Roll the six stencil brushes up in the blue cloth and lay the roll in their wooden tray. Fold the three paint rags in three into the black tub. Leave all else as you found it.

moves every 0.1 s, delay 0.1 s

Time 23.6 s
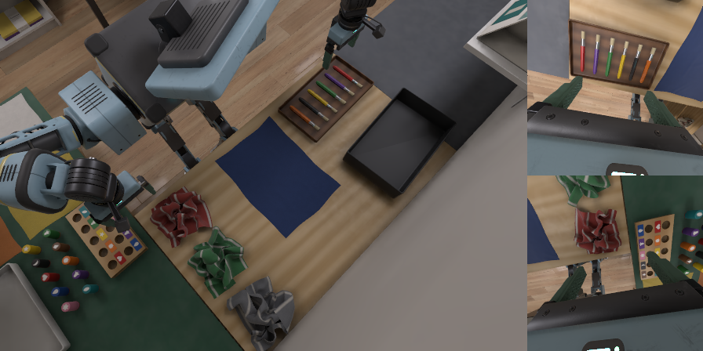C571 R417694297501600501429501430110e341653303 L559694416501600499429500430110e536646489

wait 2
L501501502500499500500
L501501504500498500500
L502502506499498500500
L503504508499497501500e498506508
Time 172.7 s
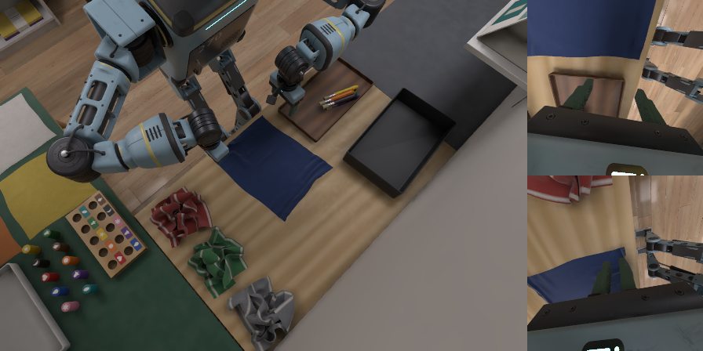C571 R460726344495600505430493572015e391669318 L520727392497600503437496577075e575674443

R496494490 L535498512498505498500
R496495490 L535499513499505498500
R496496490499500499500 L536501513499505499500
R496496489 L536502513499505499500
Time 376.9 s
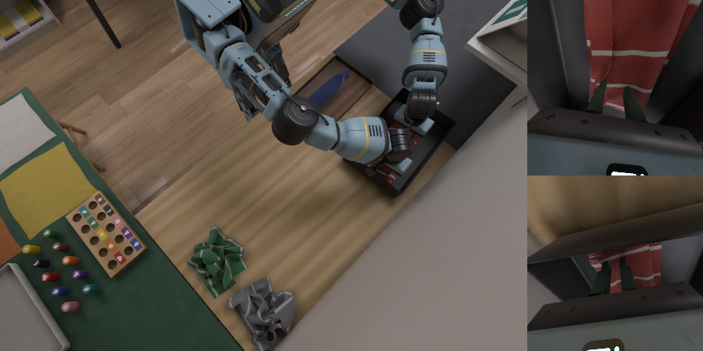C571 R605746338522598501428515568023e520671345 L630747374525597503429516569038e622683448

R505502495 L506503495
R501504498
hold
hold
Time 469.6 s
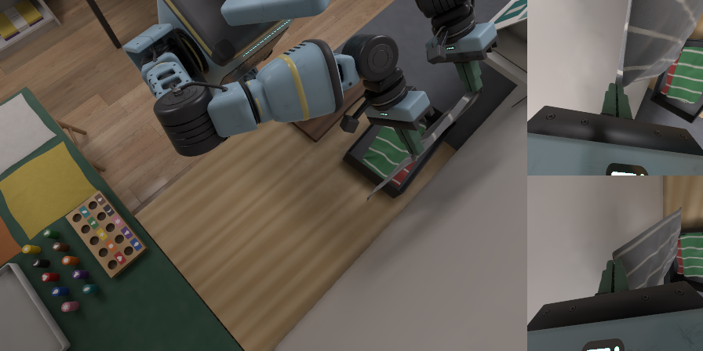C571 R575638310559565452461575553001e470614314 L613638347559565451461575553001e606636438

B499534501
B499532501
B499531500
B499529500
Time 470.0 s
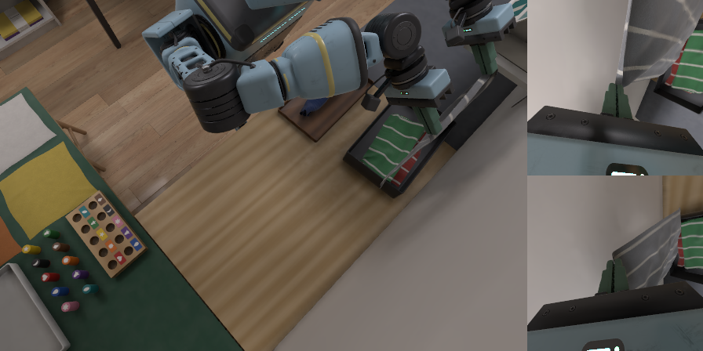C571 R585638321559565452461575553001e481614325 L624638358559565452461575553001e617636449

B499527500
B499524500
B500522500
B500520501
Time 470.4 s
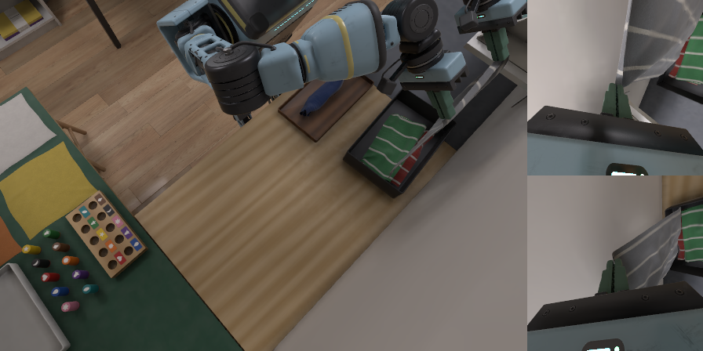C571 R594638329559565452461575553001e489614334 L632638367559565452461575553001e625636458

B500518501
B499515500
B499512500
B500510500
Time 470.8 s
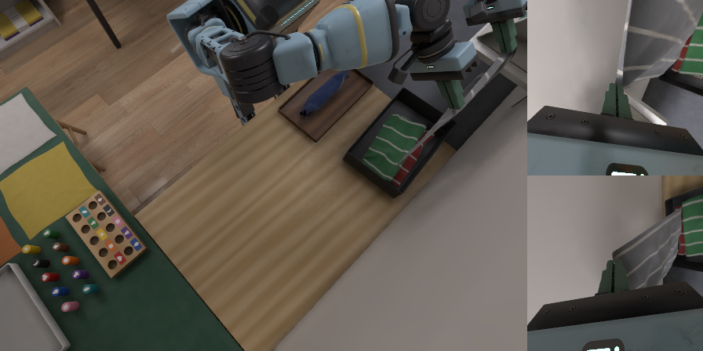C571 R600638336559565452461575553001e495614339 L638638373559565452461575553001e631636464

B500507500
B500504500
hold
hold
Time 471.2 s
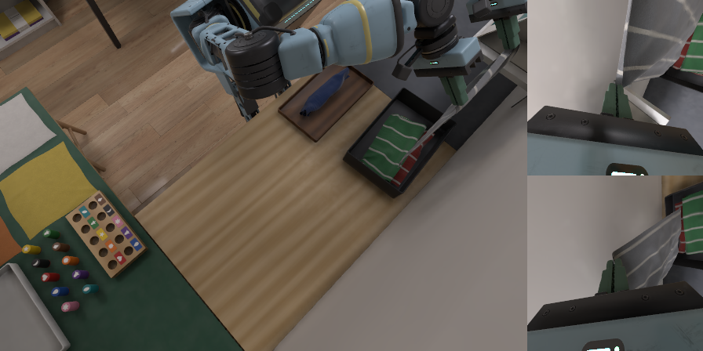C571 R602638337559565452461575553001e498614342 L640638375559565452461575553001e633636466

hold
hold
hold
hold
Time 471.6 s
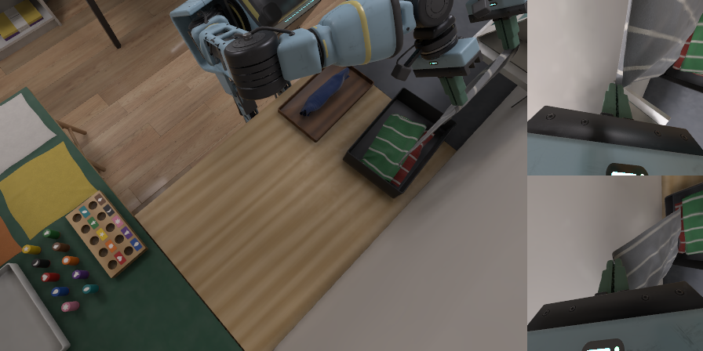C571 R602638337559565452461575553001e498614342 L640638375559565452461575553001e633636466

hold
hold
R502500498 L501500499
R504501496 L502501498
R506502495500499500500 L503502497500499500500
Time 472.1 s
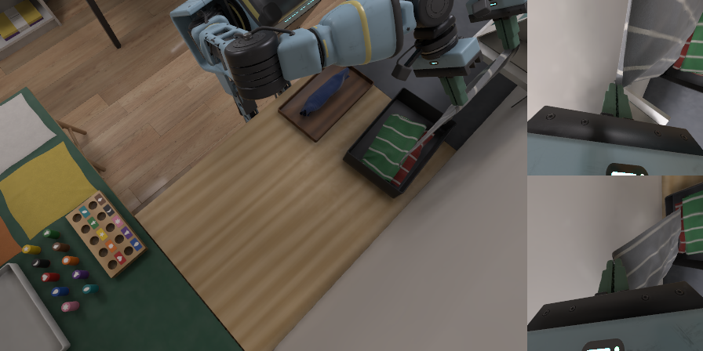C571 R602638337559565452461575553001e498614342 L640638375559565452461575553001e633636466

R507502493 L503503496
R508503492500499501500 L503504495501498501500
R508504493500498501500 L503505496
R507504493501498500500 L503505496500499500500
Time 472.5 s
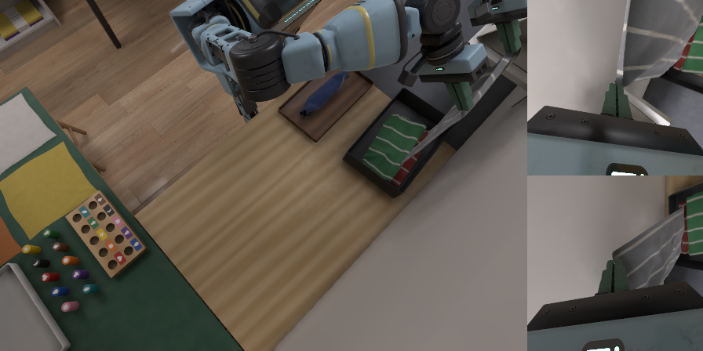C571 R605639334559565453460575553001e500616342 L641639373559566453459575553001e632636464

R507505494 L504506496500498500500
R507507495500498501500 L503507496
R506508495500498501500 L503508497500499500500
R504508496 L503509497501499501500
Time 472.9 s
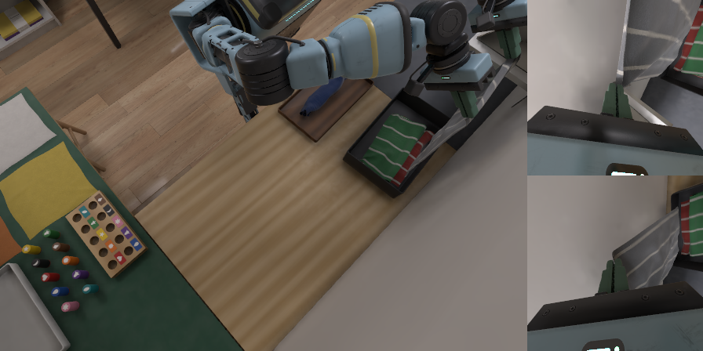C571 R608641332560566454458574552001e502618341 L643641371560566455458574552001e632637463

R503509497 L502510497
R503510497501499501500 L502510498
R502511498 L502511499
R501511499 L502511499
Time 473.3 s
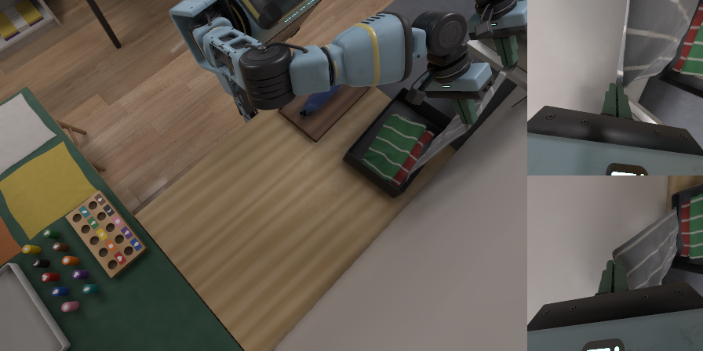C571 R610645330560567456456573552001e503621340 L644646370560567456457573552001e632639462

R501511499 L501510499
R500508499 L501508499501500501500
R500506500 L501506500
hold
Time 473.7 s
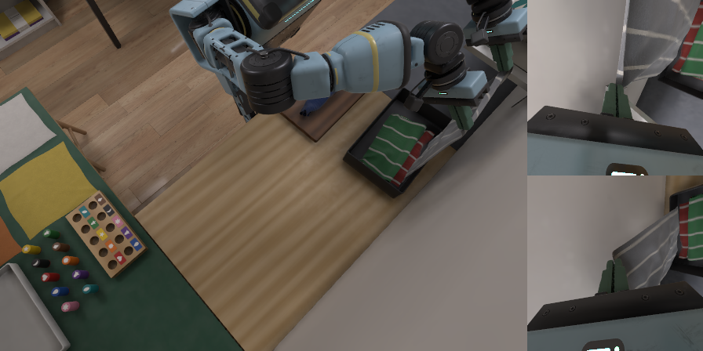C571 R610650329560567457456573552001e503623339 L645650370559568456456573553001e633642462

hold
hold
hold
hold
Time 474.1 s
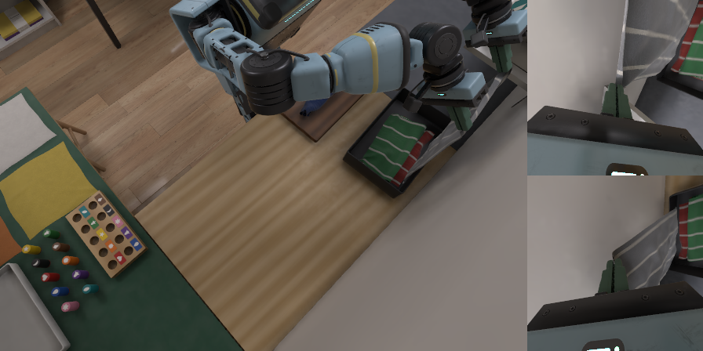C571 R611650329560567457456573552001e503623339 L645651370559568457456572553001e633642462

hold
hold
hold
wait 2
R498500502 L497501501
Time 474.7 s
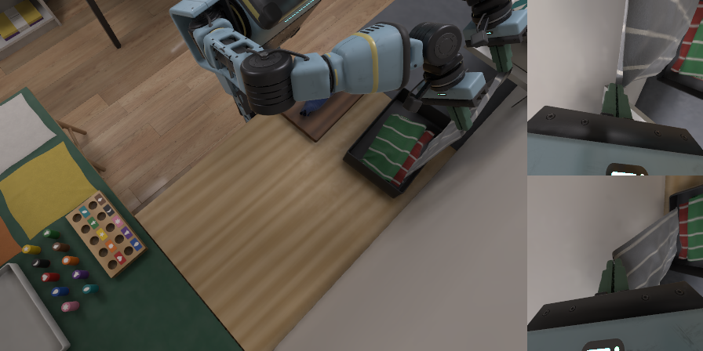C571 R611650329560567457456573552001e503623339 L645651370559568457456572553001e633642462

R496500504 L495503504
R494501505 L494505506
R493502506 L493506507
R492502507 L492507508
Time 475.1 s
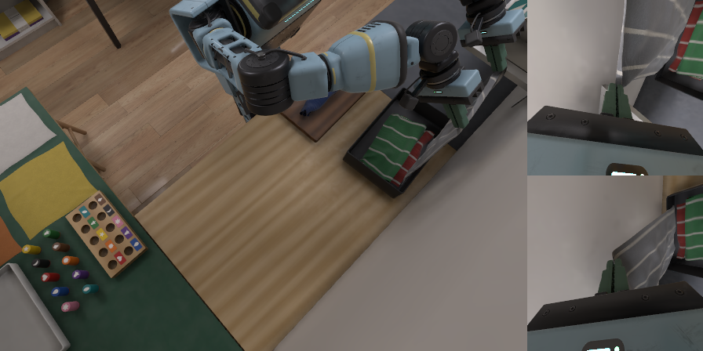C571 R609651331560567457456573552001e502622338 L643653371559568456456572553001e634643463

R492503507 L491508508
R493504507 L492509507
R494506506 L493509506
R494508506 L494509506
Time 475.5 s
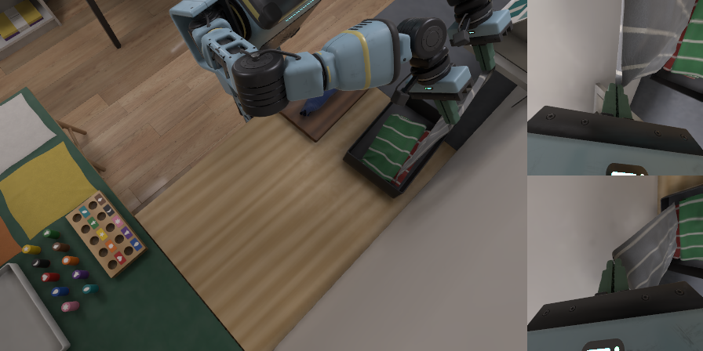C571 R605652334560567456456573552001e500622337 L639656375559568456456572553001e635644465

R494510506e496498499 L494509506e502501505
R493510506 L493509506
R493509506501500501500 L493508507
R492509507 L493509507
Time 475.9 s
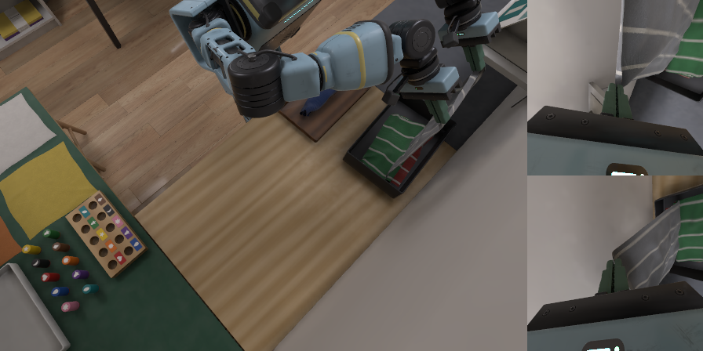C571 R603656337560567456456573552001e498622337 L636660377559568456456573553001e636645467

R493508507 L493509507501499501500
R493508507 L492509507
R492509507 L492509507
R492509507501500501500 L493509507
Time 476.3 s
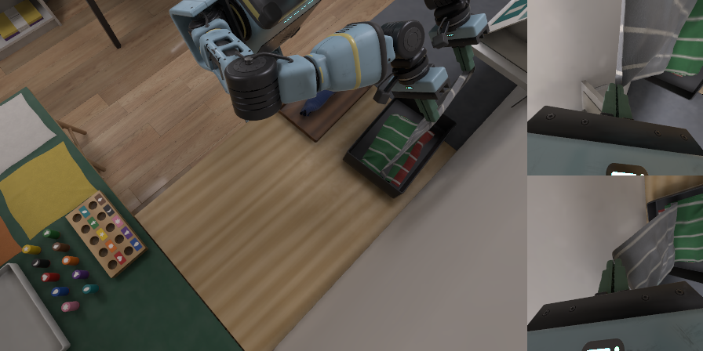C571 R599661340559568457455572553001e496622336 L633664380559569458455572553001e636647468

R493509506 L493509506500500501500
R494509506 L493510506501500501500
R493510506 L493510506
R493510506 L494510506
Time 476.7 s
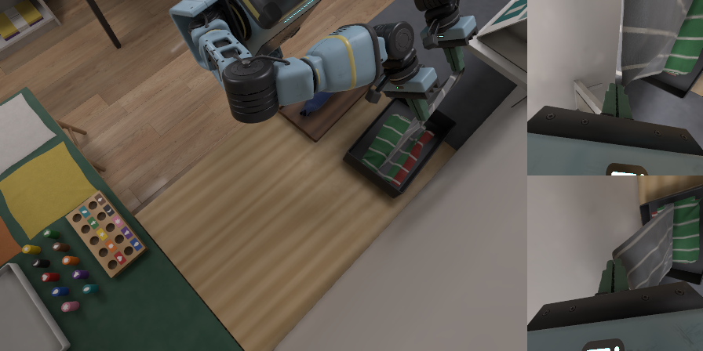C571 R596665343558569458455571554001e495623335 L630669383558569458454571554001e637649470

R493510506 L494509507
R494510506501499501500 L494510507500500501500
R494510506 L493510506
R494510506 L493510505501500501500
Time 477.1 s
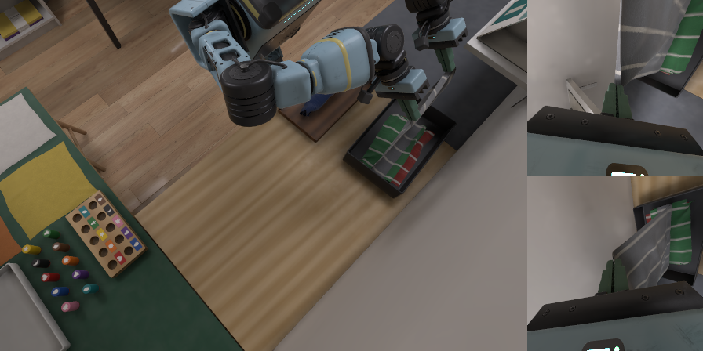C571 R593669345558570458454570554001e494624334 L627672386558570458454571554001e638651471

R493510506e499498501 L493510506
R493510506e499498501 L494510506
R494509506501500501500e499502499 L494510506e500502502
R494511505 L494511506e501501503
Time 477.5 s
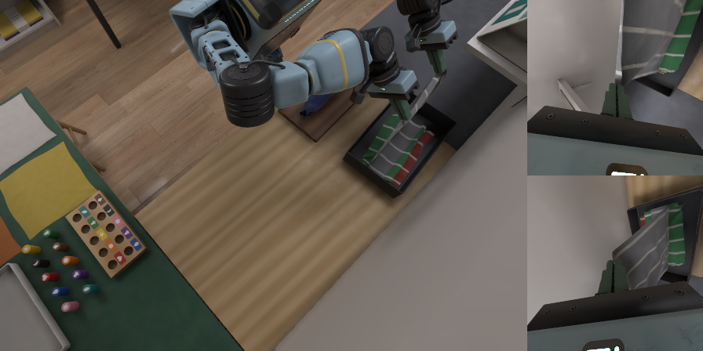C571 R590674348558570459453570554001e493624333 L624677389558571459454570554001e638654471

R494511505 L494511505501500501500
R495511505 L494511505
R495511505501500501500 L494511505
R495512505 L496512505501499501500
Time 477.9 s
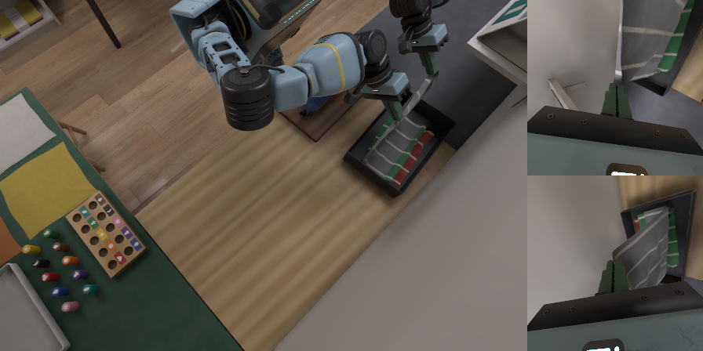C571 R588678350557571459453569555001e493626332 L622682391557571459453569555001e638655472

R496511504 L496511504
R497509503 L496509503
R498507502501500501500 L498507502
hold
